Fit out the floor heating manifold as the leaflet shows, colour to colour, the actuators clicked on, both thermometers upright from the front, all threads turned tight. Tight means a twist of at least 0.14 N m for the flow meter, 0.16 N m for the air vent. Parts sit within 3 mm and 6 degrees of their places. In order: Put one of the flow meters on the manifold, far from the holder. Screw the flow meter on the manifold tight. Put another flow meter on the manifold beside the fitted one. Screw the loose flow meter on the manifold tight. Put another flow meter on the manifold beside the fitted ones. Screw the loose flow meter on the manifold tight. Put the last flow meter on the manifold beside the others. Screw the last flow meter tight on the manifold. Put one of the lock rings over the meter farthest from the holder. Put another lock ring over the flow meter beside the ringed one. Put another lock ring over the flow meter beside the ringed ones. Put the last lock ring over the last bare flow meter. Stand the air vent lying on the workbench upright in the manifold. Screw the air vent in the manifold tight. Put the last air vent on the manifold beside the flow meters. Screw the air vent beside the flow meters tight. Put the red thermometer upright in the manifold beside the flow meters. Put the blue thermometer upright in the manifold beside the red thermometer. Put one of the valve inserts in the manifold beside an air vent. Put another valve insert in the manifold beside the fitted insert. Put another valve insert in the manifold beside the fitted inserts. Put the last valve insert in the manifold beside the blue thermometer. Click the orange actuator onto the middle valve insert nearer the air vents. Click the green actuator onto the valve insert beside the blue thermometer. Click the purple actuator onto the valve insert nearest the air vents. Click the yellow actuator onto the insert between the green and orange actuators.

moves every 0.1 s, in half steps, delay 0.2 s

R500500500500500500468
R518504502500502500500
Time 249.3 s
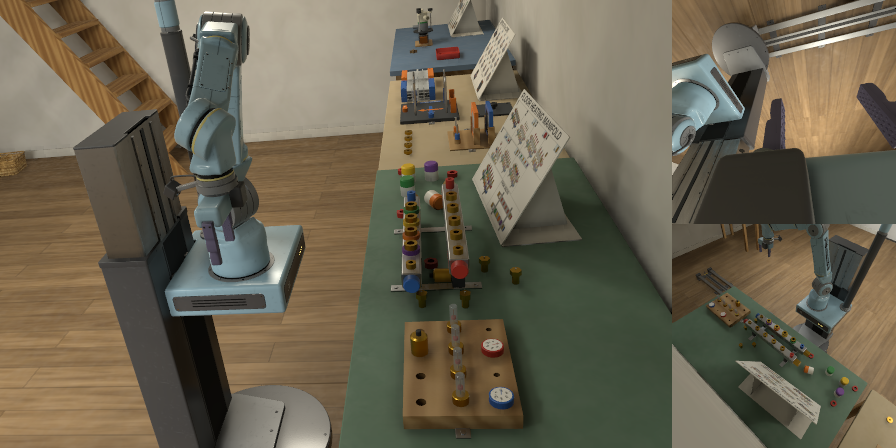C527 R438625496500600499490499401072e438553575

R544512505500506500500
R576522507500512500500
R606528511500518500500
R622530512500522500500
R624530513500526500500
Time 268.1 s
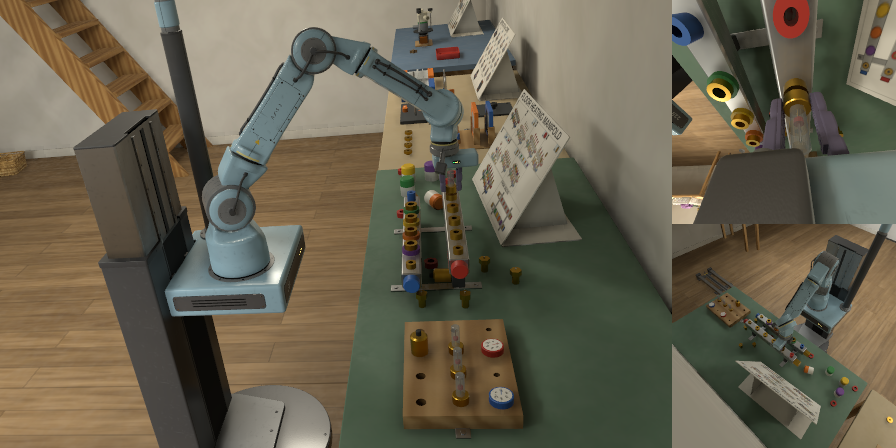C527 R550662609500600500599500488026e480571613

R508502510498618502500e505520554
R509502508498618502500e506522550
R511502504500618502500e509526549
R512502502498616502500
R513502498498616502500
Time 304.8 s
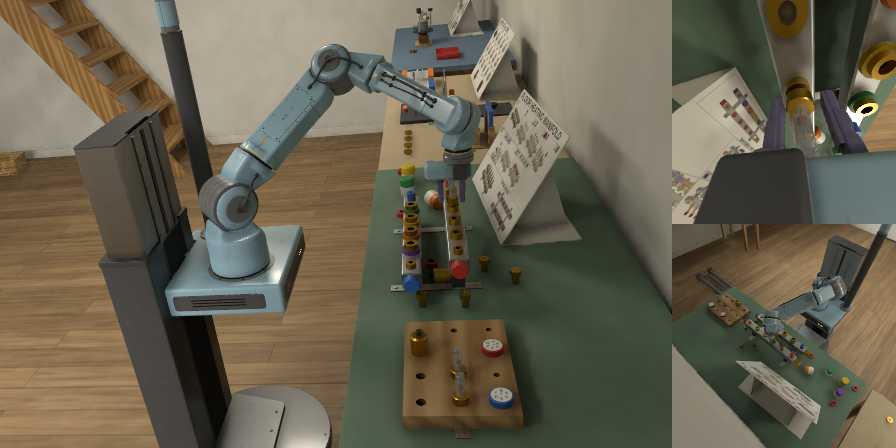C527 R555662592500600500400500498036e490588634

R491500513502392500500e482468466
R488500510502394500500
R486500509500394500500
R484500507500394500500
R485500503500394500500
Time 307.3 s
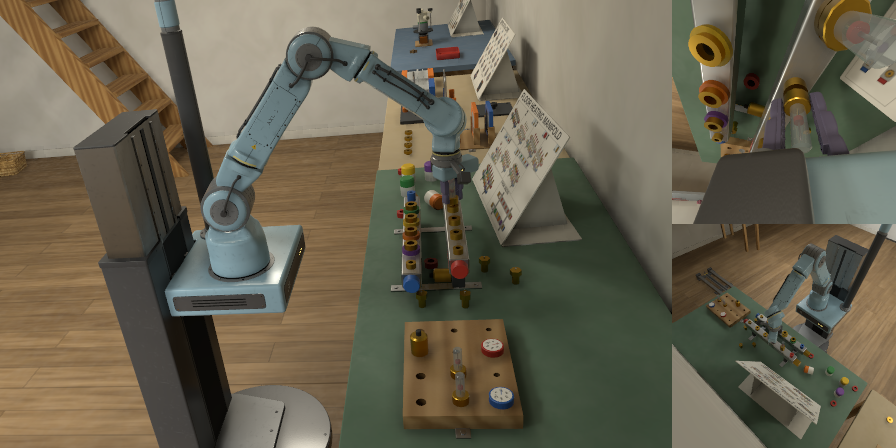C527 R548662590500600500589500545026e479569595

R500502512498612502500
R502502513498612502500e505506548
R504502511500612502500e507510548
R506502509500612502500
R509504508500612502500
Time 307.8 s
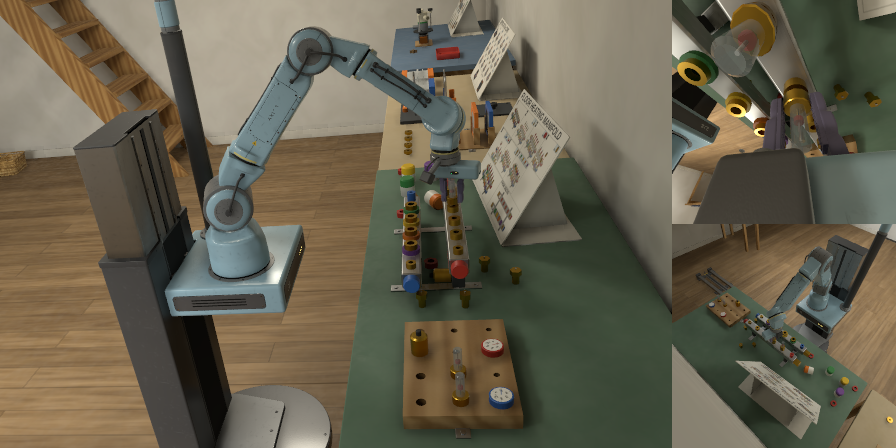C527 R548662593501600500588499453026e480569604

R509504506500612502500
R511504504499612504500
R510504500499612504500
R511504498500612502500e517528546
R511504496500612502500e517530548
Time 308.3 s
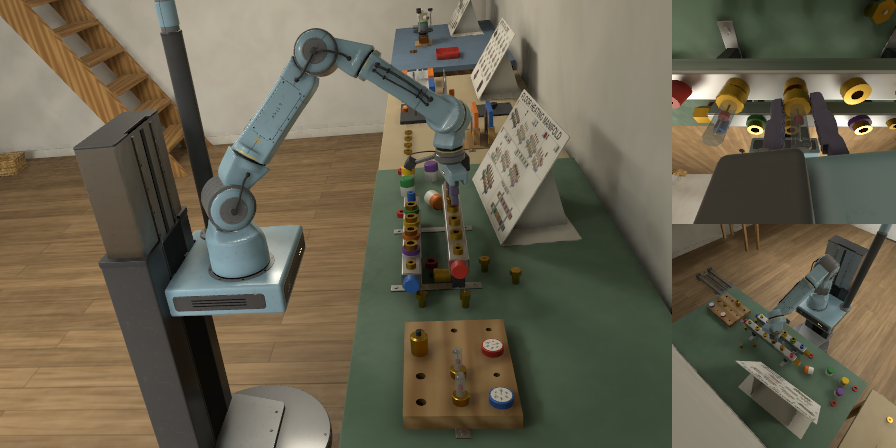C527 R551662595501600500500500400026e482573615

R509504494500614502500e518532544
R508504491500612502500e518532540
R506504491500614502500e518536540
R504504489500612502500e516538540
R500504488500612502500e517540538
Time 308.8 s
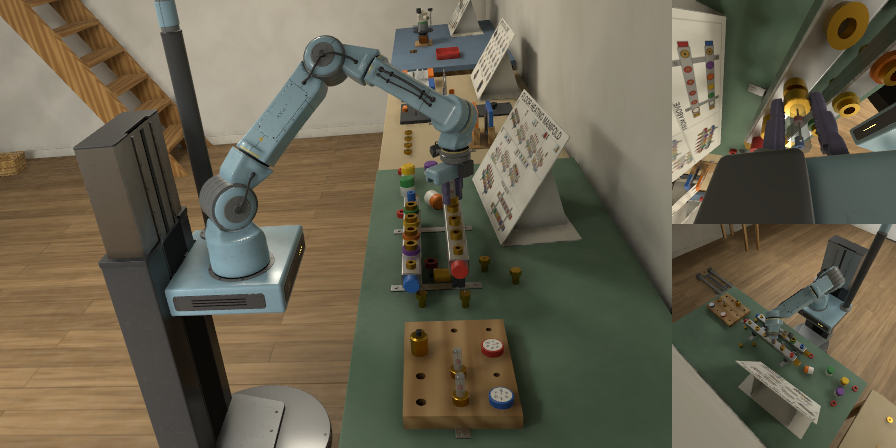C527 R554662593501600500412501452026e486581627

R498504487500612502500e517542538
R496504489500614502500e517544538
R494502491500612502500e517548538
R491502492500614502500
R493502494500590500500
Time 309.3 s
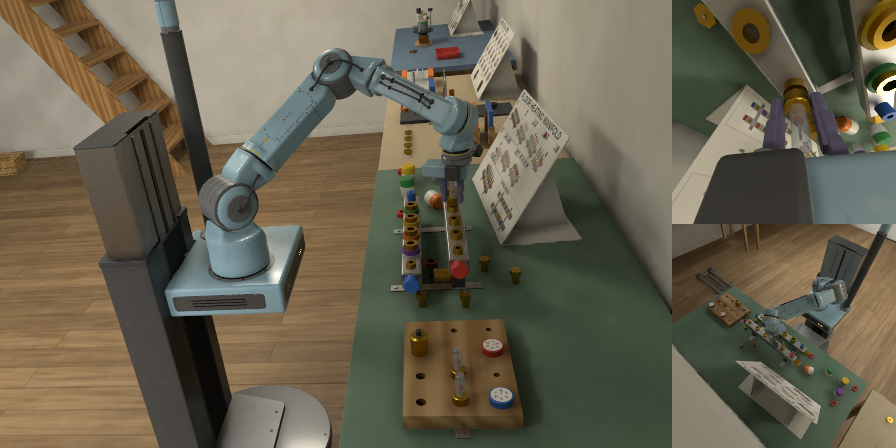C527 R554662590500600500416500555026e491591637

R496502497500546500500
hold
hold
R502502500500500500510
hold
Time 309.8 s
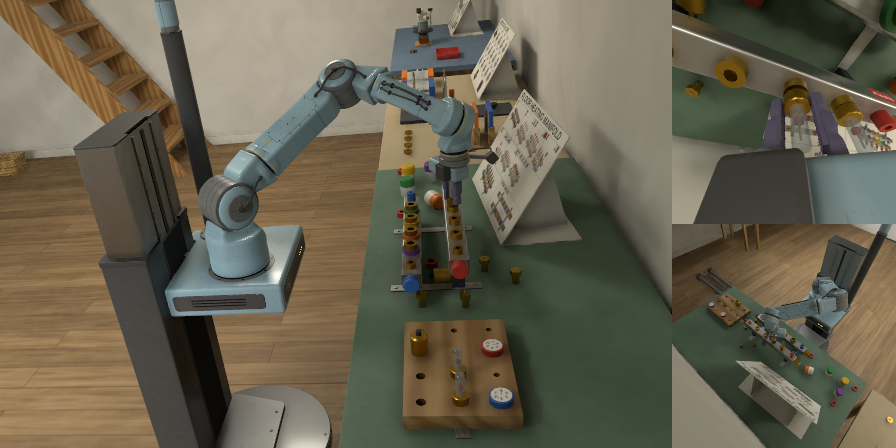C527 R552662589500600500455500589026e493599643

hold
hold
R500500500500498500500
R502500498500482500500
R506500499500462500500
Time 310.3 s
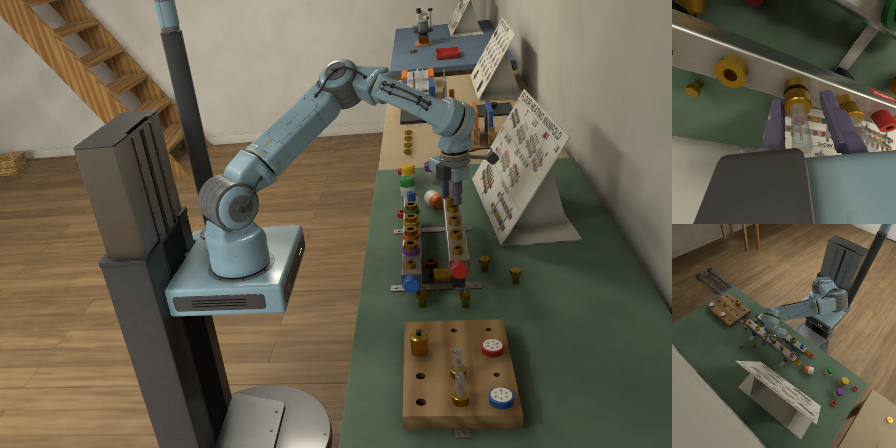C527 R553662589500600500455500589036e493599643

R510500502500432500500
R511500508500406500500
R508498512500396500500e488462469
R505498513500396500500e487464471
R503500517500392500500e486462469
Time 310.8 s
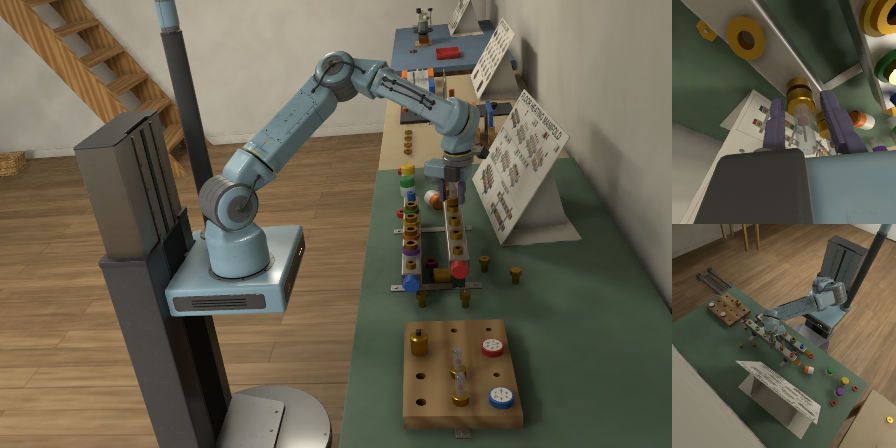C527 R555662590500600500413500549036e492593638

R499500516502392500500e484462466
R495500515500394500500e484466466
R493498513500394500500e482466466
R489498512500396500500e482470466
R488500510500396500500
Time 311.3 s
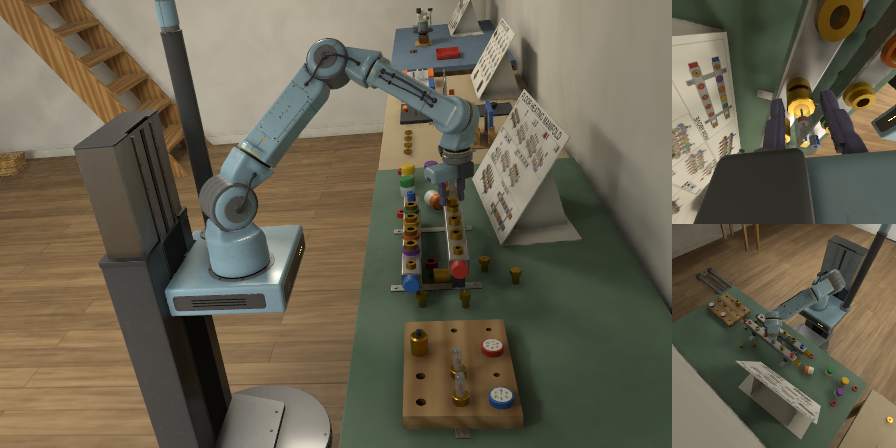C527 R555662594500600500413500450036e488583629

R486500507500394500500
R485500505500394500500
R483500503500394500500
R484500499502394500500e487478465
R487498495502394500500
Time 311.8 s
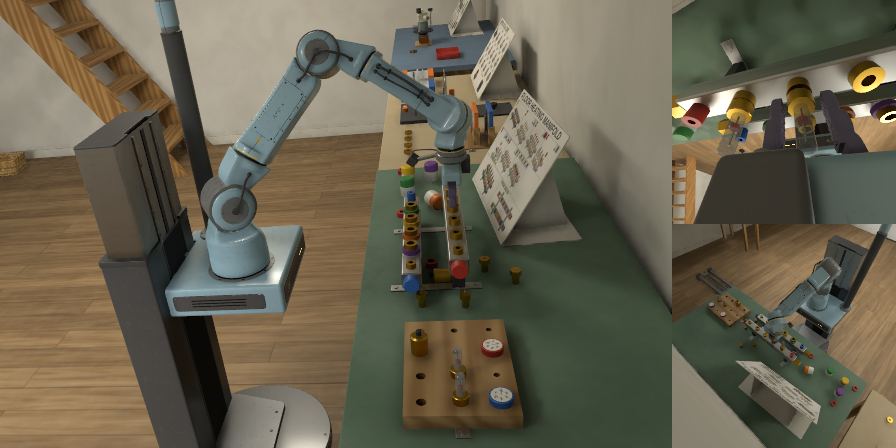C527 R551662596500600500497500400036e483575618

R487500493500394500500
R488500489500394498500
R490500488502396498500
R493500486502394500500
R497498485500394500500e497496467
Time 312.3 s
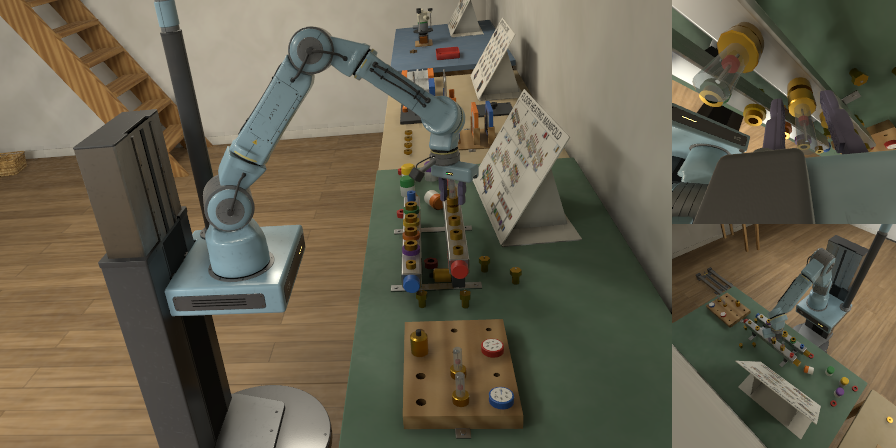C527 R548662594500600500584500445036e480570607

R499500485500394498500e498498469
R503500486502398498500
R504500489502426500500
R505500495500462500464
R504500501500486500500
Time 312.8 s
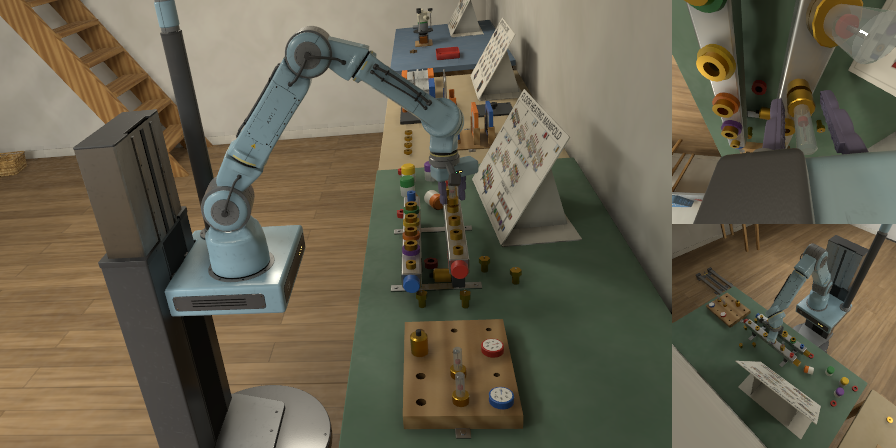C527 R547662590500600500593500538036e479568597

hold
hold
hold
hold
R498500500500506500500
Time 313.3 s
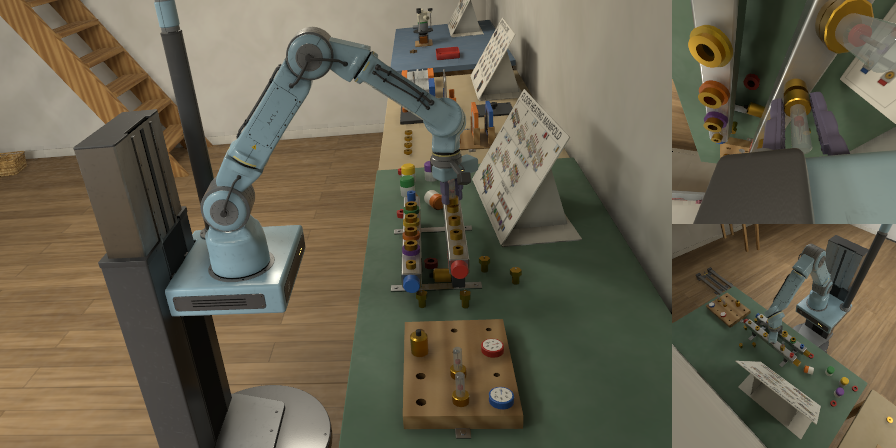C527 R548662590500600500588500548026e479569595

R497502504500542500500
R496502509500584500500
R498502512500606502500
R500502512498614502500e505506546
R502502511498614502500e507508548
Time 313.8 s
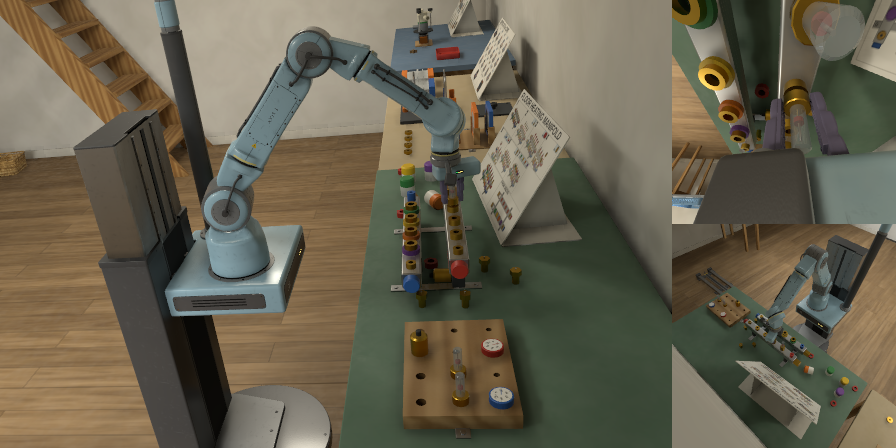C527 R548662592500600500600500508026e479569598

R504502511500616502500e507510546
R507502507500614502500
R507502506500612502500
R509502504500614502500
R510502502499616504500
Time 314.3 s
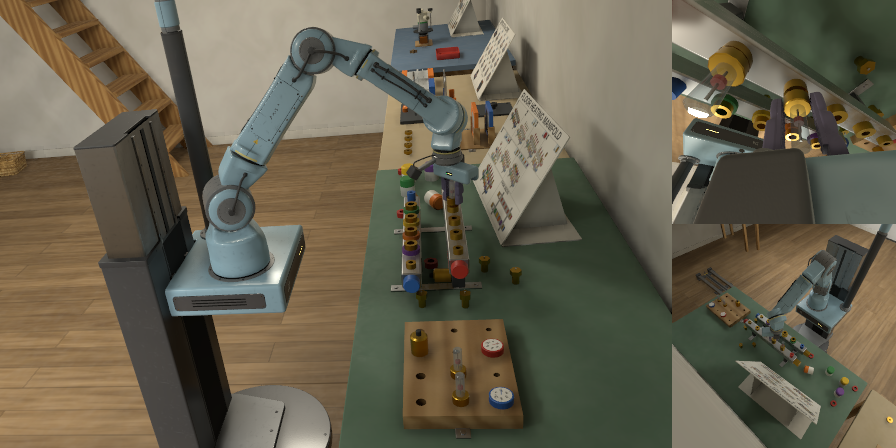C527 R550662594501600500555500416026e481571610

R508502500500614502500e517526546
R509502498500616502500e517530548
R507502495500614502500e518530544
R507502493500614502500
R506502493500614502500
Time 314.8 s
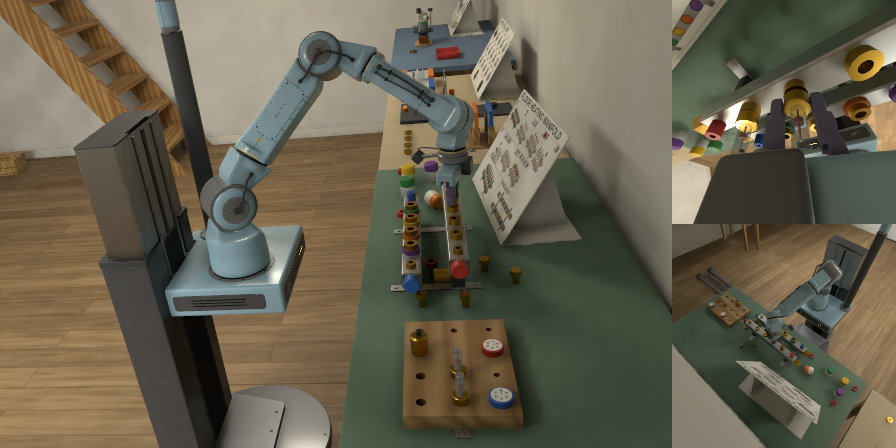C527 R553662594501600500452500412026e484576621

R504502491500612502500
R502502490500612502500e518540542
R500502490500614502500e518544542
R498502491500614502500e516544540
R496502491500612500500e517546538
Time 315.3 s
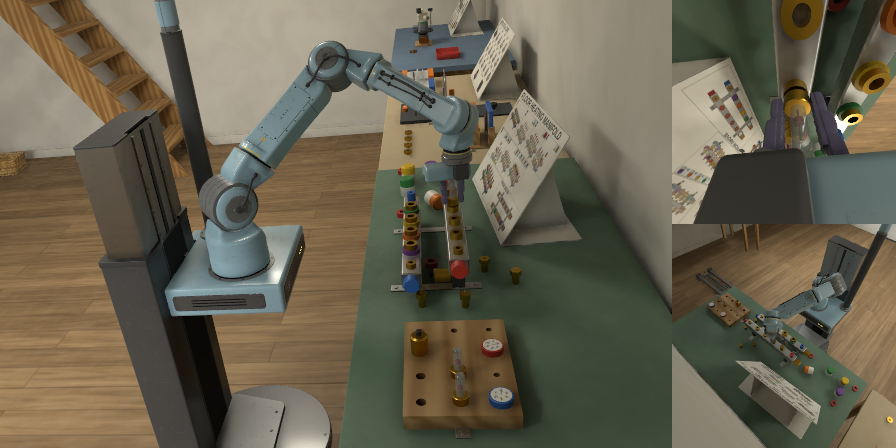C527 R554662591501600500400501501026e489585632

R493502493500612500500e517548538
R493502494500610500500e515550536
R496502497500574500500
R500502500500532500500
hold
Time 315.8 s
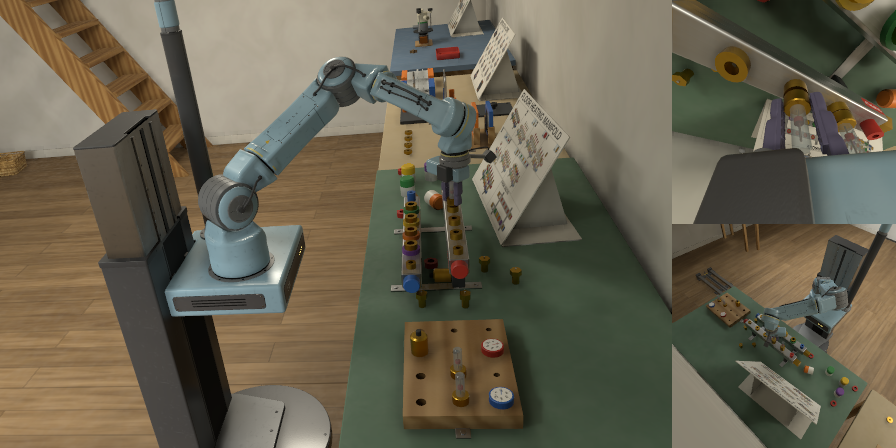C527 R552662589500600500449500586026e493597642

hold
R504502503500500500510
hold
R502502502
hold
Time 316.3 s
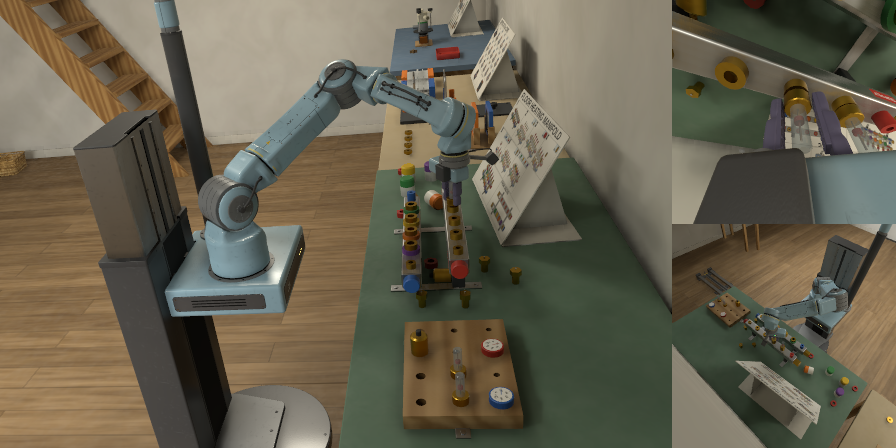C527 R553662589500600499455501590033e493599643

R502502500502490500500
R504500499502474500500
R508500500500450500500
R509498504500420500500
R510500510500400500500
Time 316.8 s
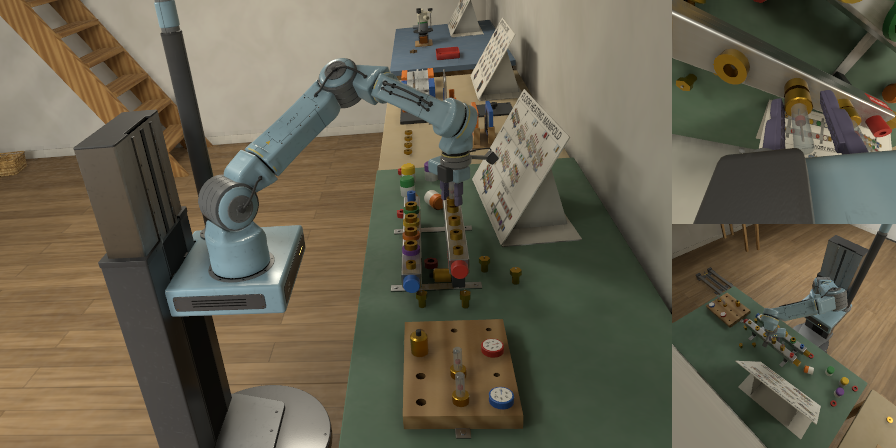C527 R553663589500600500444500583036e493598642

R507500514500396500500e487462471
R505500515500394500500e487464473
R501498515502394500500e486464469
R497498516502394500500e482464466
R495500515500396500500e482466468
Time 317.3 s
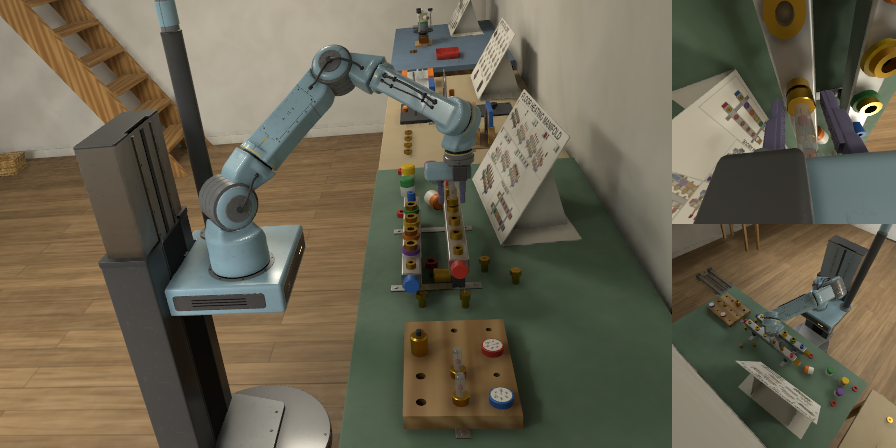C527 R555663592500600500400500501036e490588634

R491500515500396500500e482468468
R490498510502396500500e482468466
R488498510502394500500e483470464
R486500507500394500500e483472464
R485500503500394498500e483474462
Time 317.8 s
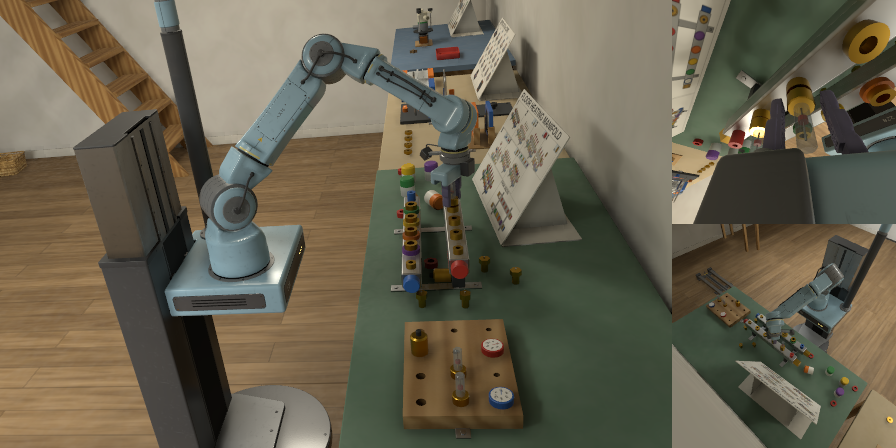C527 R553662595500600500446500416036e486579624

R484500499502396498500e485476462
R484500497500394500500
R485500495500394500500
R487500493500394500500
R488498487502396500500
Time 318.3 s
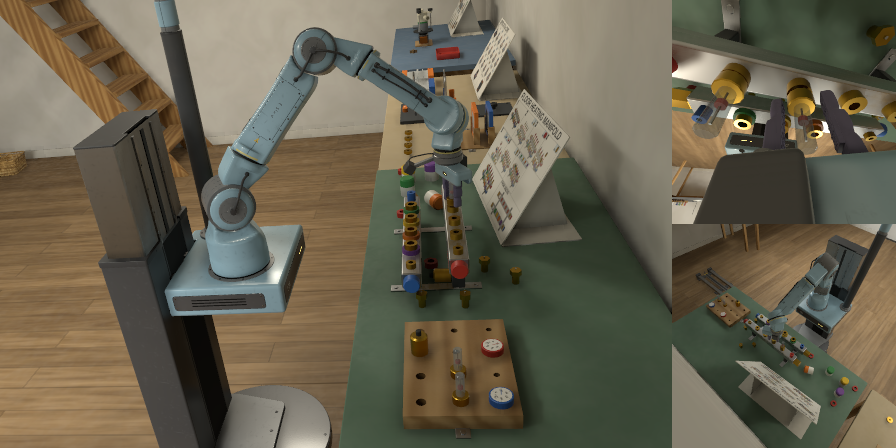C527 R549663596500600500544500410036e482572614

R491500486502394500500
R495500485502392498500
R498500487502394498500e495496466
R501500486500394498500
R503500486500408498500
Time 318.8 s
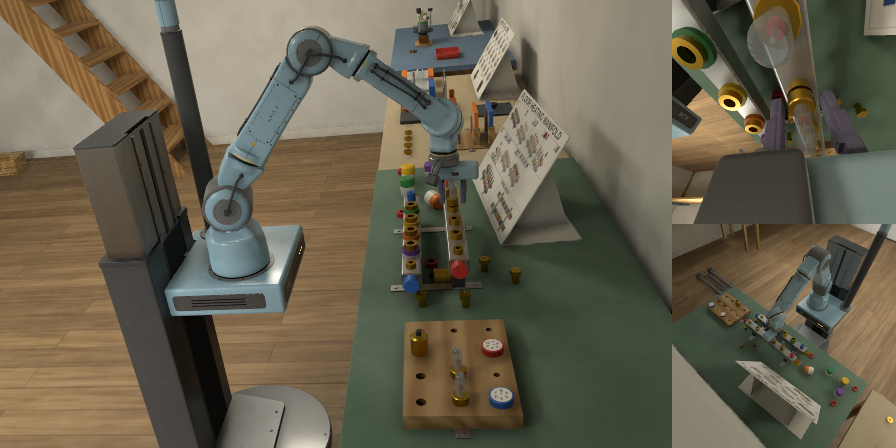C527 R547662592500600500600500490036e479568601

R504500491500442500500
R506500499500474500464
hold
hold
hold
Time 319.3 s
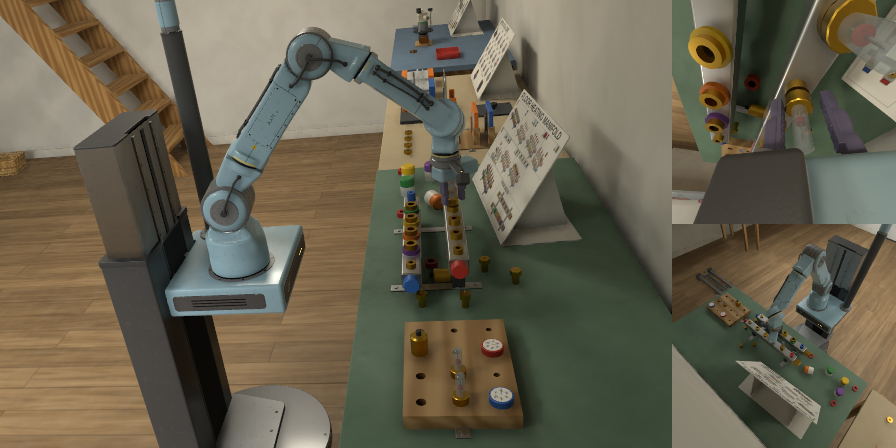C527 R548662590500600499588500547033e479569595

hold
hold
R498500502500516500500
R497500505500558502500
R498502510500596502500
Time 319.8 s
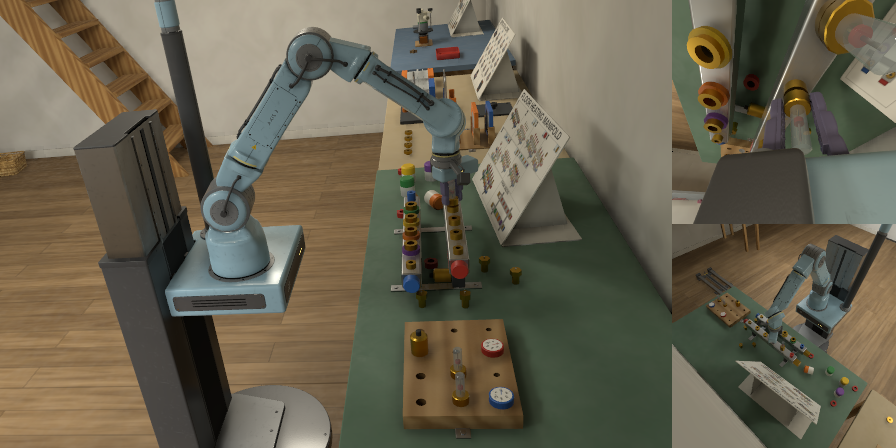C527 R548662590501600500589500546026e479569595

R500502512500610502500
R502502511500610502500e505506546
R504502511500614502500
R506502509500616502500
R507502507500614502500
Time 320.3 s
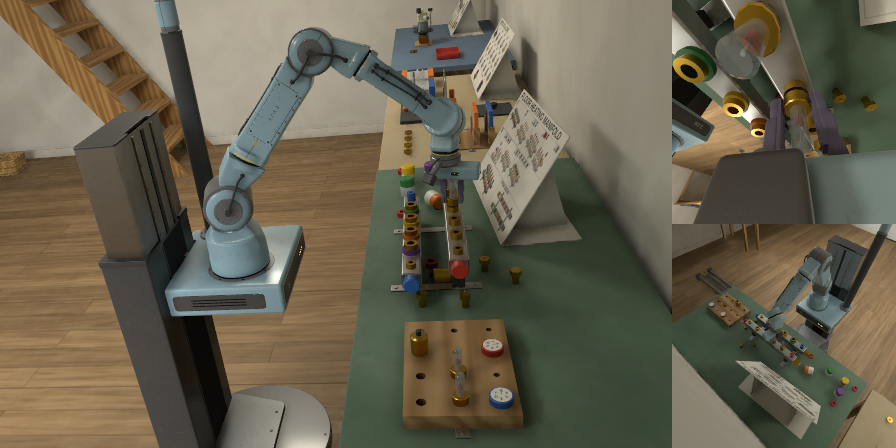C527 R548663593501600500591499458026e480569603

R507502506500612502500
R509502504500612502500e513520546
R508502502499612504500e515524548
R508502500499614504500e515526546
R509502498500612502500e516528542
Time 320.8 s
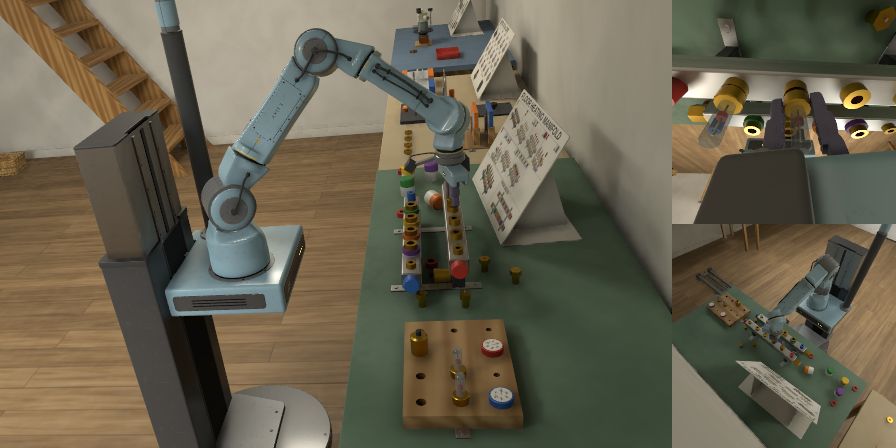C527 R551663595501600500505500400026e482573615

R507502495500614502500e516530542
R506502493500612502500
R504502493500612502500
R502502490500612502500e518538540
R500502490500612502500e518542542
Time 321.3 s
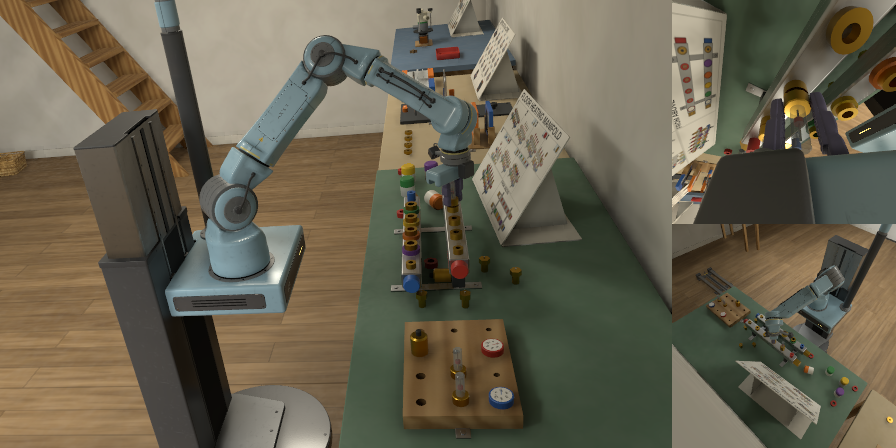C527 R554663593501600500414501448026e486580626

R498502489500614502500e518542540
R496502491500614502500e517544538
R495502493500612500500e517546536
R493502493500612500500
R493502494500596500500
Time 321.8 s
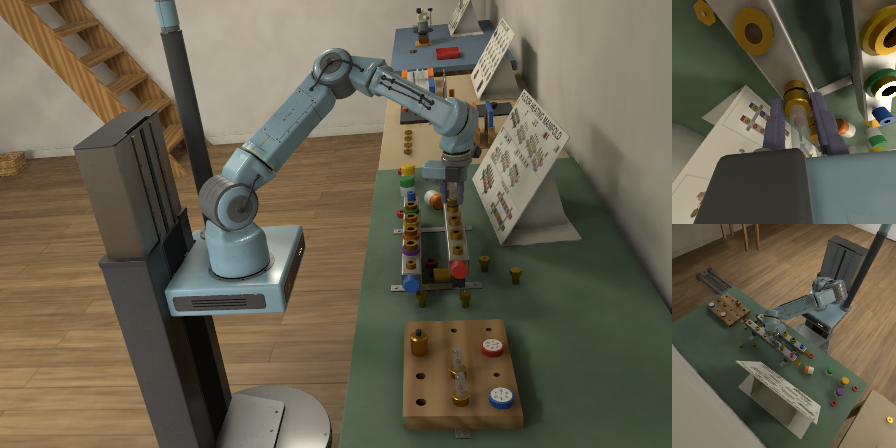C527 R554663590500600499414501551026e491591637

R496502499500556500500
hold
hold
R504502503500500500510
hold
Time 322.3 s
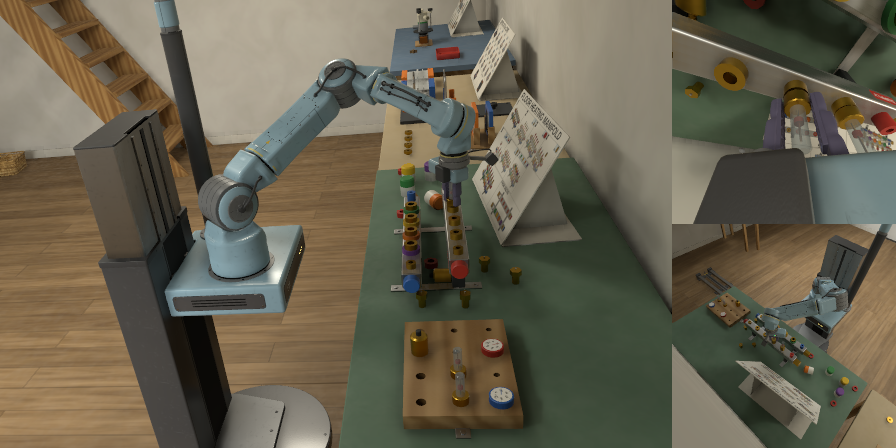C527 R552663589500600499455501589026e493599643

R502502502
hold
R500500502502498500500
R502500500502484500500
R506500499500466500500
R510500502500438500500e498480479
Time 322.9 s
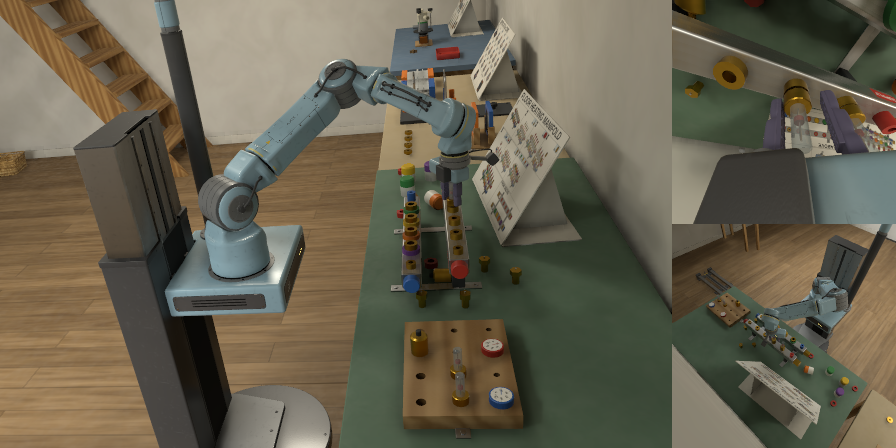C527 R553663589500600500455501589036e493599643

R509500506502410500500e493468472
R508500512500396500500
R505500513500394500500
R503500517500392500500
R501498515500394500500
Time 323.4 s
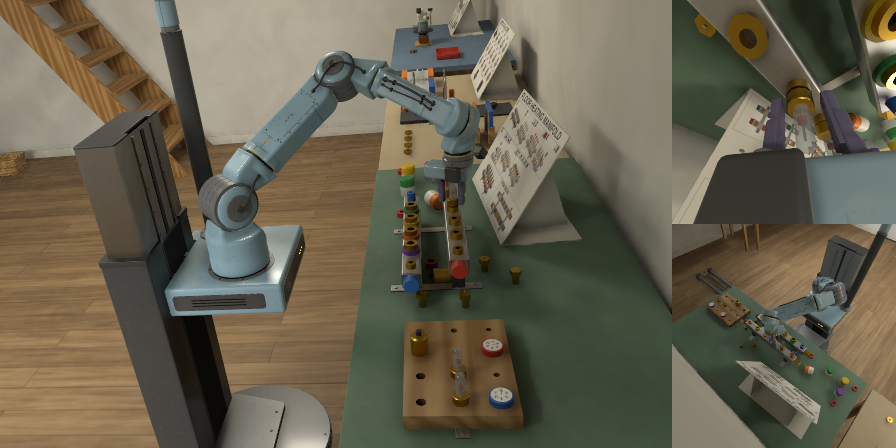C527 R555663590500600500410500543036e492592637

R497498516500396500500e486468469
R493500513500394500500e484470470
R489500512500392500500e484470466
R488500510500394500500e483470464
R486500509502396500500e485472464
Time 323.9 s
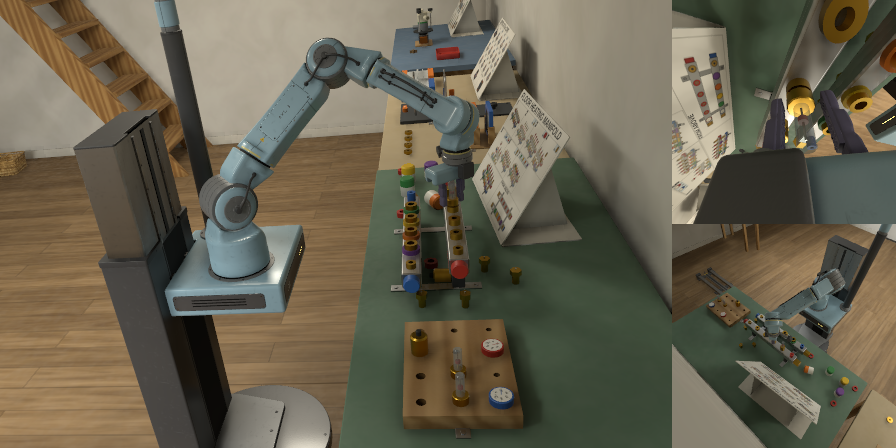C527 R555663594500600500416500445036e487582627

R486498507502394500500
R485500503500394500500
R484500499500396500500
R485500495500394500500
R485500493500394498500
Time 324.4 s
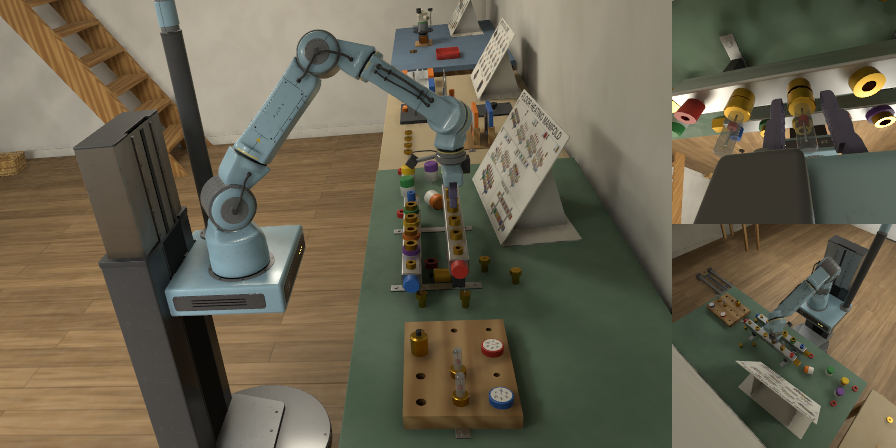C527 R551663596500600500503500400036e483574617

R487500491502394498500e489486463
R490498488502394500500
R493500486500394500500
R495498485500394498500
R499500485502392498500
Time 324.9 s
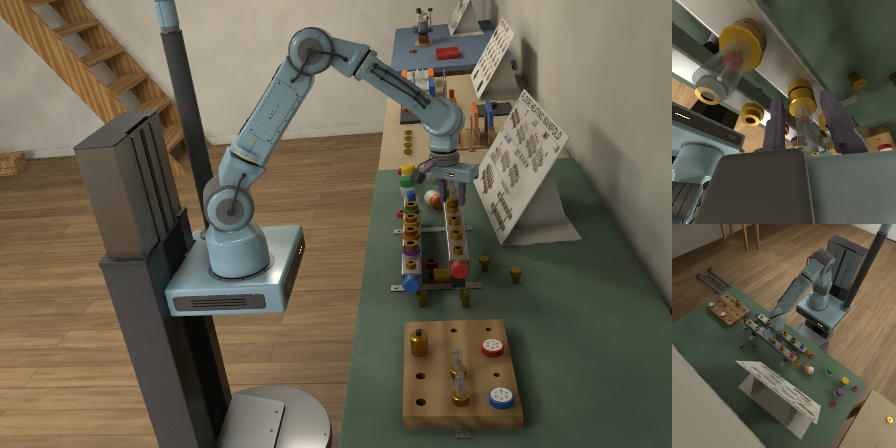C527 R548663594500600500587500450036e480569606

R503500484502394500500
R504500489500422500500e503502476
R505500497500460500464e504502493
R504500501500482500500
hold
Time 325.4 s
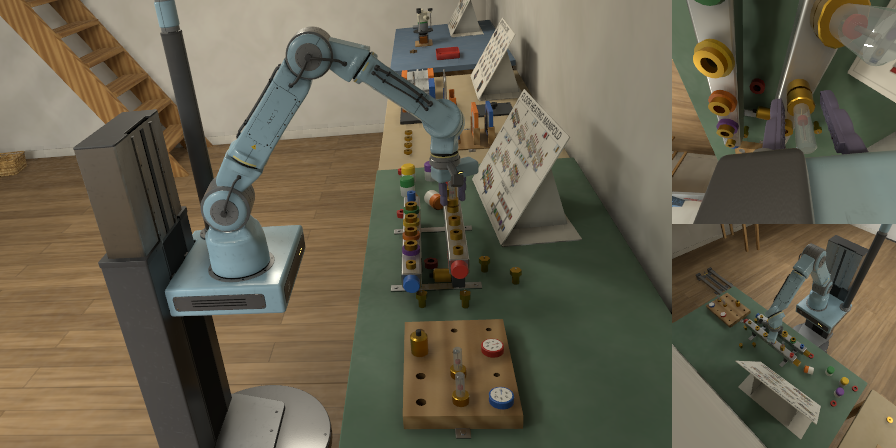C527 R547663590500600500592500540036e479569596

hold
hold
R498502502500534500500
R496502507500578500500
R498502510500604500500
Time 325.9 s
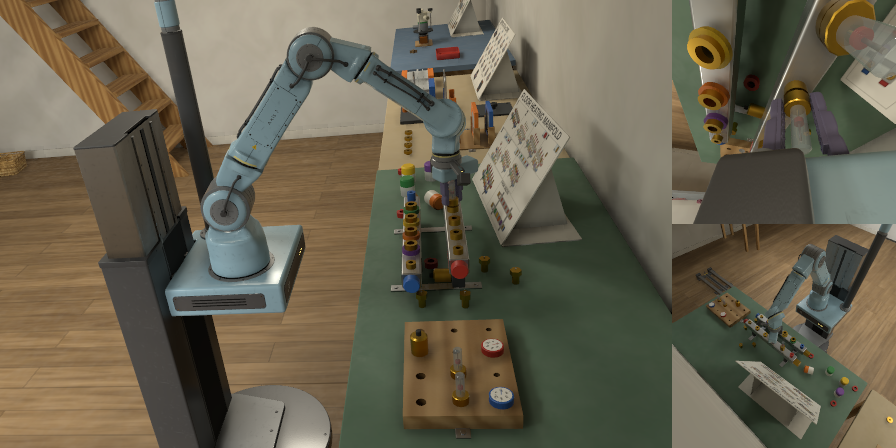C527 R548663590500600500588500547026e480569595

R500502510500612502500
R502502511498614502500e505508548
R504502509498616502500e506510550
R505502507500616502500e509512547
R507502507500616502500
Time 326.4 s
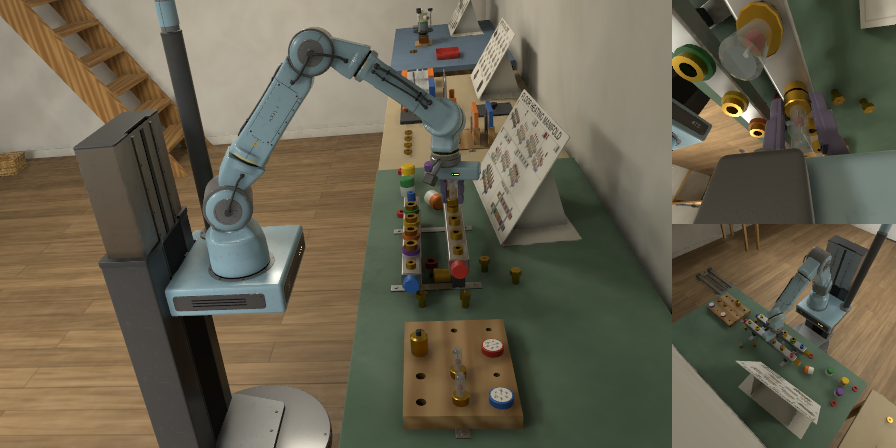C527 R549663593501600500592499460026e480569604

R507502504500616502500
R508502502500614502500
R508502500499616504500
R509502498500618502500e515528548
R507502497500614502500e515530548
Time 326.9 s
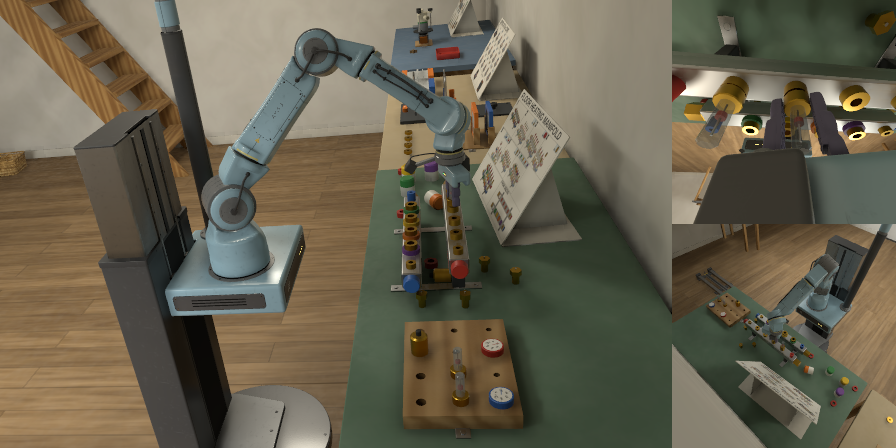C527 R551663595501600500509500400026e483573616

R505502495500614502500
R504502493500614502500
R504502493500616502500
R502502492500616502500e518540544
R500502492502614502500e518544544
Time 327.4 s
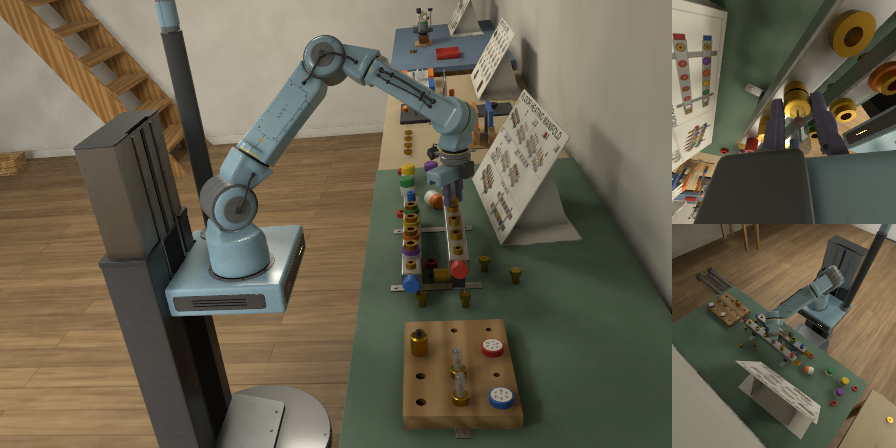C527 R554663593501600500416501445026e487581627

R498502491500614502500
R495502493500614500500
R493502493500616500500
R493502494500614500500
R495502497500584500500e512542531
